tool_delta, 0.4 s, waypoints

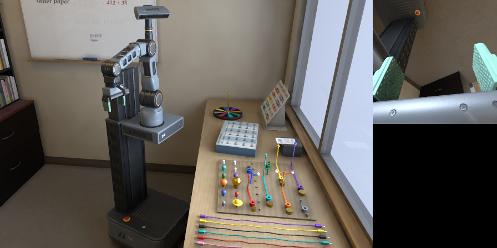R -357 521 1408, 0 100 0, -50 0 -87, 94. Base. Camera 896, 0 40 92, 100 -1 0

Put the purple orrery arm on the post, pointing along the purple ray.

R501499500 B565507632
